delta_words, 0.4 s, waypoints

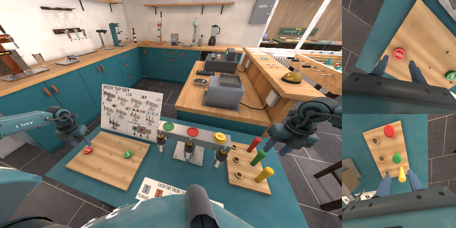R 413 405 254, 0 100 0, 96 0 -29, 46. L -467 512 358, 0 100 -1, 100 0 9, 56. Base. Head 11 40. Camera 591, 0 64 76, 100 0 0

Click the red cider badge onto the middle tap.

R right 0 L down 47 tipaway 0 B500500500
